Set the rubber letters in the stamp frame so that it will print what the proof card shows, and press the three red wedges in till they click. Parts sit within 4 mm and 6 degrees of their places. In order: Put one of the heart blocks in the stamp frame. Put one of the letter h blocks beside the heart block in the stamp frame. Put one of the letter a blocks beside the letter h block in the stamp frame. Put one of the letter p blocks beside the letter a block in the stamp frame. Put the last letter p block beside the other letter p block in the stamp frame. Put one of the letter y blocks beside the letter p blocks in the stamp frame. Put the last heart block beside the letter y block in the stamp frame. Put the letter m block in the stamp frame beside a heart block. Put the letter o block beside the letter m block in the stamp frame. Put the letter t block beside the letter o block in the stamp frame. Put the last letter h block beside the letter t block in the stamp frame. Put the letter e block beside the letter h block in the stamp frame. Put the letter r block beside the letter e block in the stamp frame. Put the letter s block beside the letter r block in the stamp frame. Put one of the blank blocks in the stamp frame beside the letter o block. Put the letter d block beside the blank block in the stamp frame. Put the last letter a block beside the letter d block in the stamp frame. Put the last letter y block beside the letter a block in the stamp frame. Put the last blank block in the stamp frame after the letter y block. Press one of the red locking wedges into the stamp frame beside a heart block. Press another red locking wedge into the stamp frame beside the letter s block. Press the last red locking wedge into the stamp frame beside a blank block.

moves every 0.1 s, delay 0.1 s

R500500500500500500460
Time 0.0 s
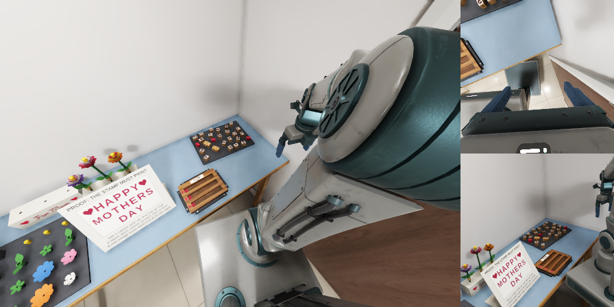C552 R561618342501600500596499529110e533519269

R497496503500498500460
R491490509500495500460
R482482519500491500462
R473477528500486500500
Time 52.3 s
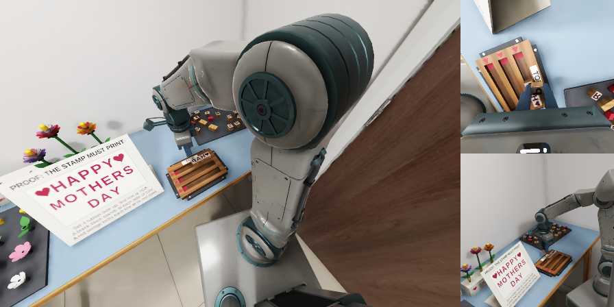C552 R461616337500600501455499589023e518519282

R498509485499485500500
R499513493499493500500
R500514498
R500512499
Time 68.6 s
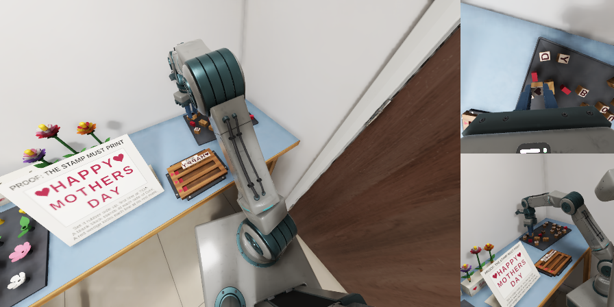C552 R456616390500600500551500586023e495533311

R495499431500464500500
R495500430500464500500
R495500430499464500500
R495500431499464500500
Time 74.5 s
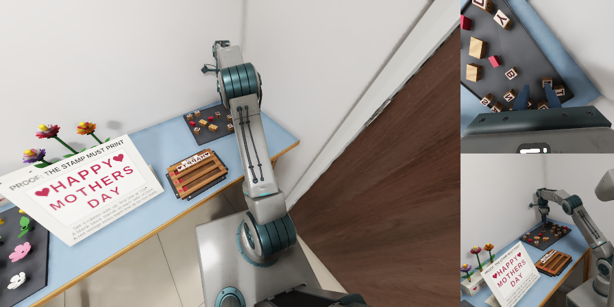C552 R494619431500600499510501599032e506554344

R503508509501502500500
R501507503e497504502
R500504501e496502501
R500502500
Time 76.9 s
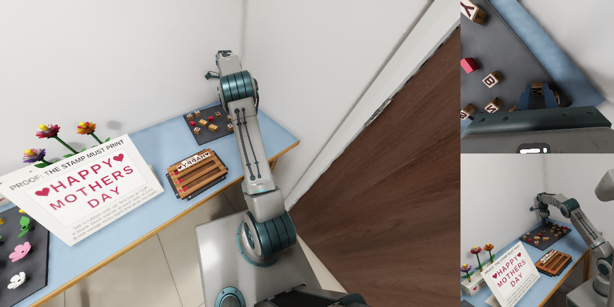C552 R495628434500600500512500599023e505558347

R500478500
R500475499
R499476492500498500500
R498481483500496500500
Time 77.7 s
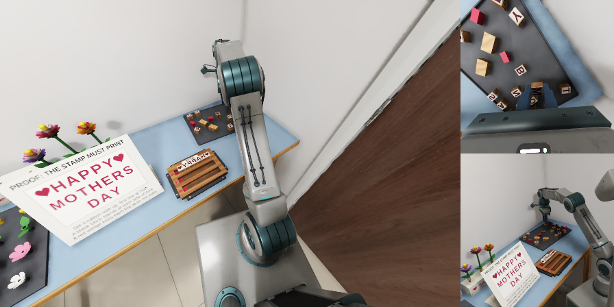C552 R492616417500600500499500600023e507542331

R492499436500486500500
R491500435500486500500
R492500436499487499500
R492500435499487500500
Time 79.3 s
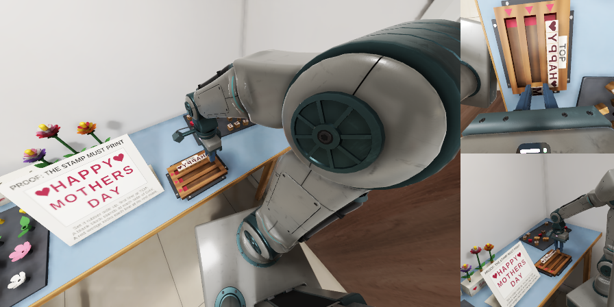C552 R482621336500600500443500582023e526519274

R500509500
R500505500
hold
R500501500
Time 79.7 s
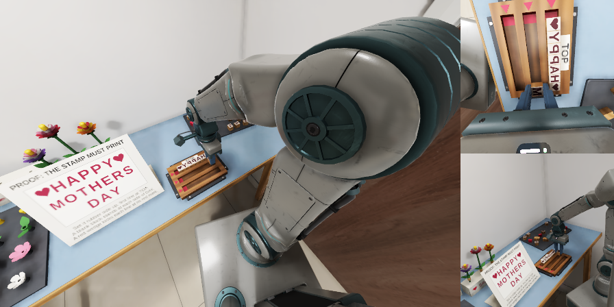C552 R482623336500600500444500583023e525519275

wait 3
R501502500
R502505500
R502508500
R502509500
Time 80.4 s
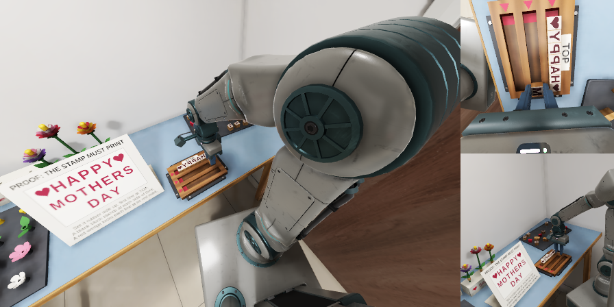C552 R482625336500600500444500583023e525519276

R501508501
R501506501500499500500
R501504501
hold
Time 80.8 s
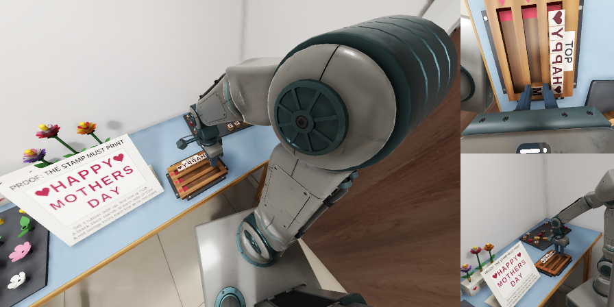C552 R483628336500600500443500582023e524519277

hold
R500500500
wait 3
R500500500500500500510
R500500500500500500509
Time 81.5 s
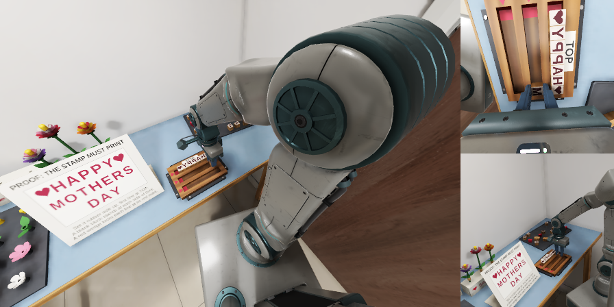C552 R483628336500600500443500582033e524519277

hold
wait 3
R500494500
R501487502
R503480508
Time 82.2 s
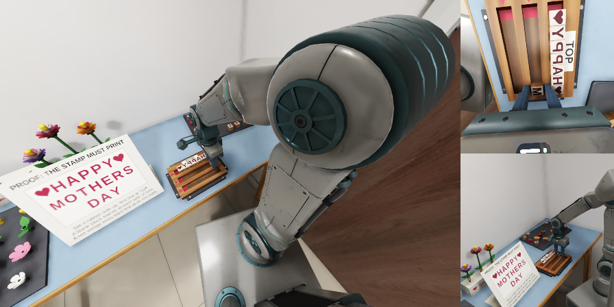C552 R483626336500600500443500582032e525519276

R505477516500501500500
R509481529
R513489542500501500500
R516496553
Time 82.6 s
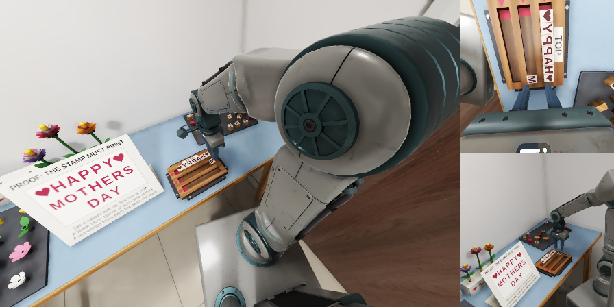C552 R485618345500600500444500583032e524519279

R518499558500501500500
R519500561500502500500
R519501562
R519501561501501500500
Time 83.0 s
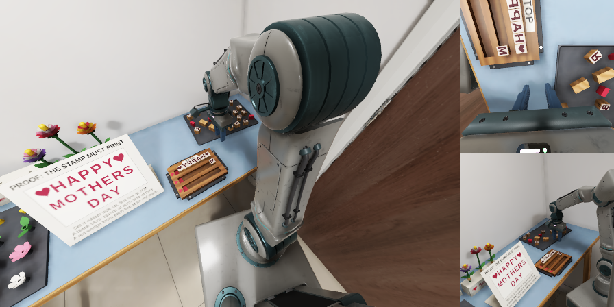C552 R492618368500600499445500584032e517522296

R519500560501501500500
R519500561501502500500
R519500561
R519501560
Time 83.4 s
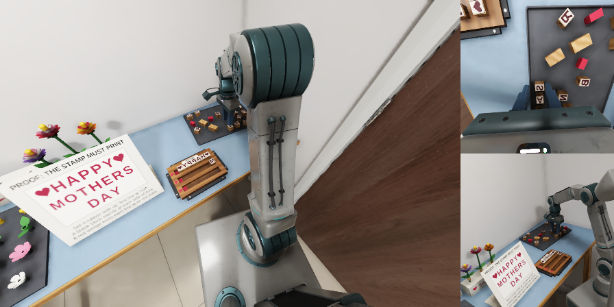C552 R500618393500600499447500585032e514529314

R517501556501501500500
R514504546
R510507533
R506509519
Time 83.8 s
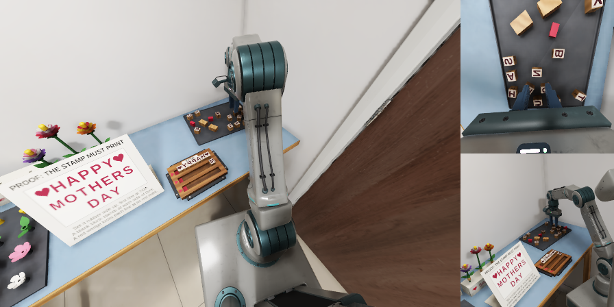C552 R507619413500600500448500585032e514539330

R502509509
R501507502500501500500
R500504501
R500502500
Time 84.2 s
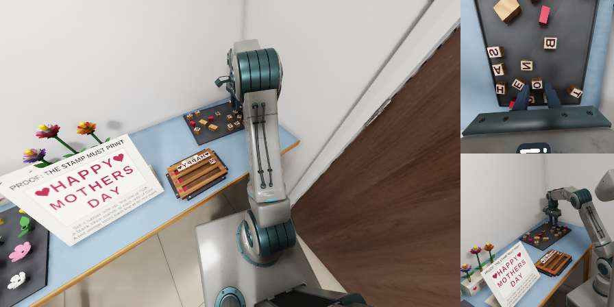C552 R508622417500600500448500586032e514541333

hold
hold
hold
R500504500
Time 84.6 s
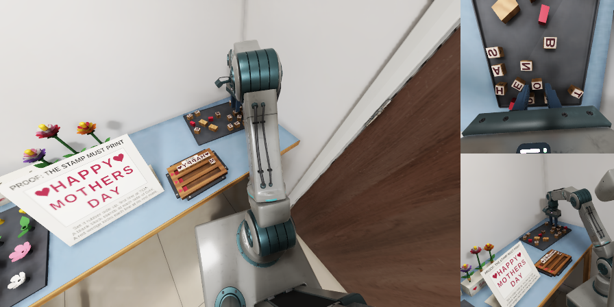C552 R508622417500600500449500586032e514541332

R500509500
R500513500
R500513500
R500510500
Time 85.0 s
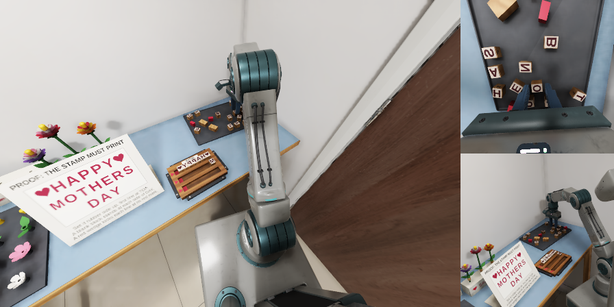C552 R508627417500600500448500586032e514542334

R500506500
R500503500
hold
hold
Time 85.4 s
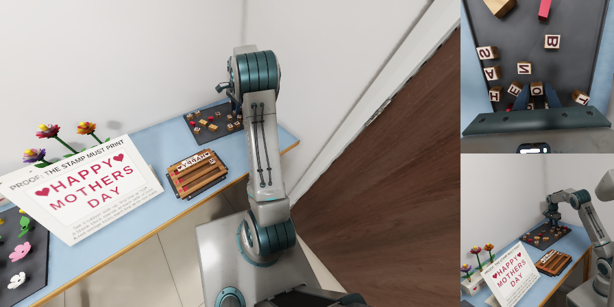C552 R508628417500600500448500586032e514542334

R500500500500500500468
hold
hold
hold
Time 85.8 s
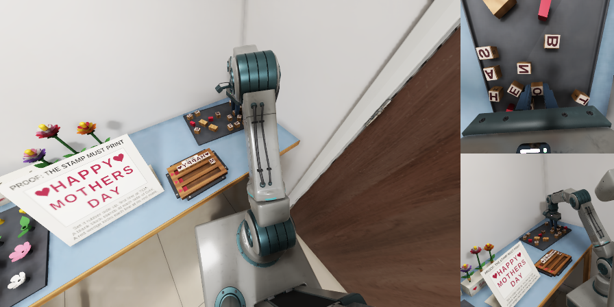C552 R508628417500600500448500586023e514542334

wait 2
R500493500
R500486500
R500479500
R500476499
R497477492
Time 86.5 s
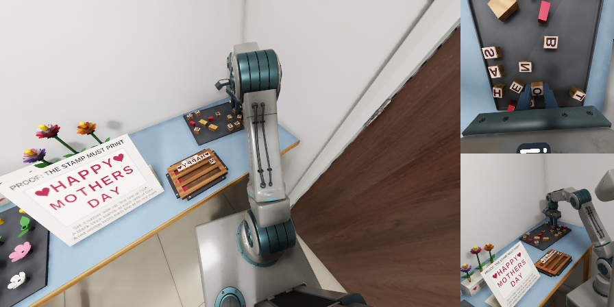C552 R508622417500600500449500586023e514540332

R494481483500499500500e496486481
R488489468
R485495456500499500500
R481499445500499500500
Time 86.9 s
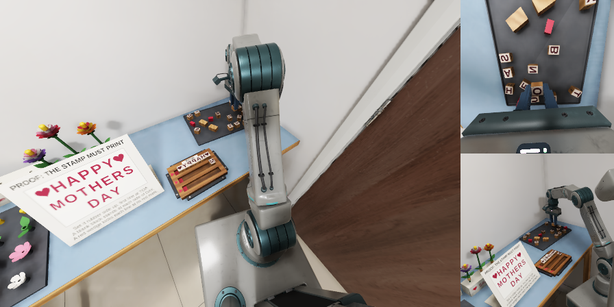C552 R504616408500600500448500585023e513533322

R479500440
R477500437499499500500
R478499436499498500500
R478499436
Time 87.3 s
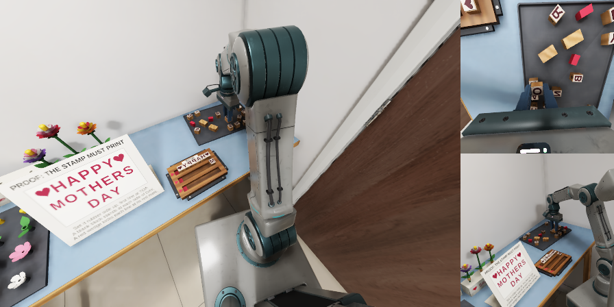C552 R496616384500600500447500585023e515524302

R478499436
R478500437499499500500
R478500437499498500500
R478500438
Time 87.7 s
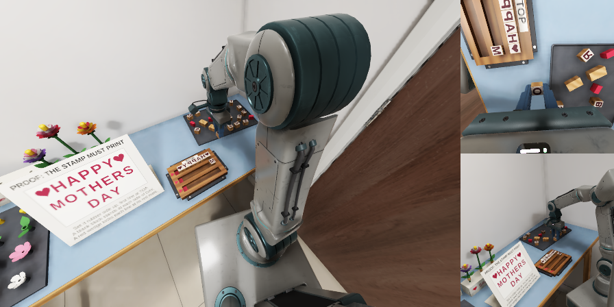C552 R487616359500600500445500583023e521519284

R479500441
R484501452499499500500
R488503465
R492508480499499500500
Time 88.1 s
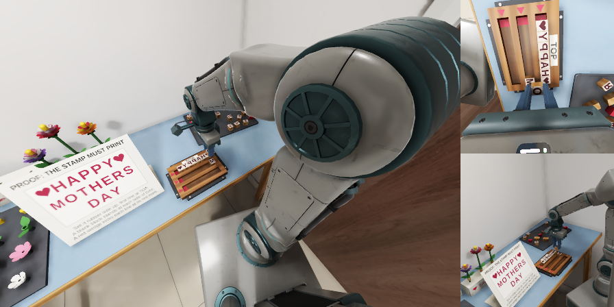C552 R480617337500600500443500582023e527519273

R496513491
R499514498
R500513499500500500500
R500509500
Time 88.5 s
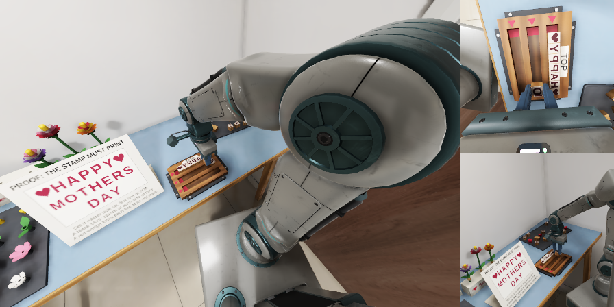C552 R478622333500600500443500582023e525519274

R500506500
hold
hold
hold
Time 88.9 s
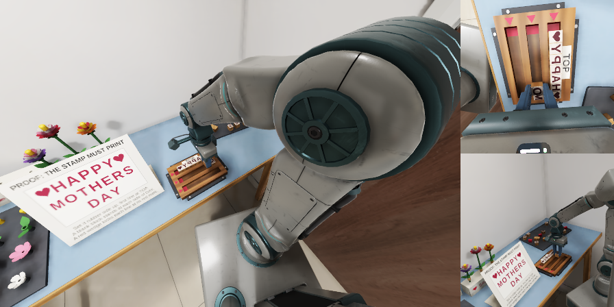C552 R478624333500600500443500582023e525519275

R500502501
R500505501
R501508501
R501509501
R501508501
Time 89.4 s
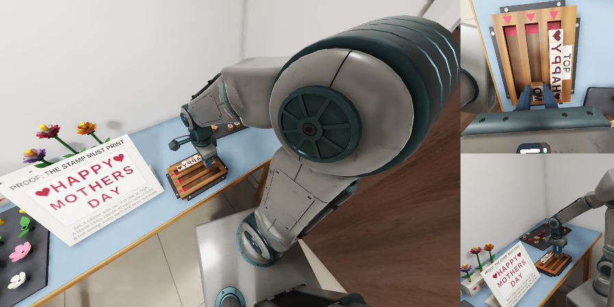C552 R478626333500600500443500582023e524519276

R501506501
R501503501
hold
hold
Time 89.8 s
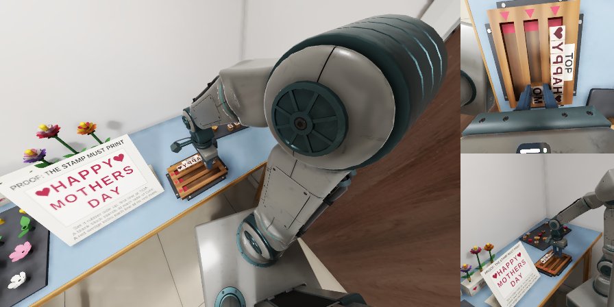C552 R478628334500600500443500582023e523519277

R500500500
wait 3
R500500500500500500510
R500500500500500500509
hold
hold
